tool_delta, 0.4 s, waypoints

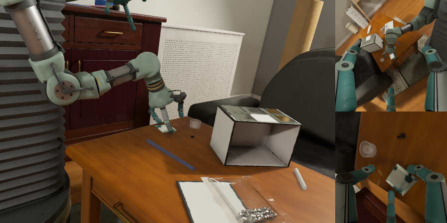R 58 361 935, 43 87 26, -74 50 -45, 81, tips 0 -49 147, 42 24 146, -42 24 146. L -151 8 1106, 40 61 -68, -88 4 -48, 142, tips 0 82 147, 71 -41 147, -71 -41 147. Camera 389, 4 33 94, 99 -13 0

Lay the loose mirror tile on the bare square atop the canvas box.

R501501502500500500501t500500500i500500500m500500500 L500500500500500500500
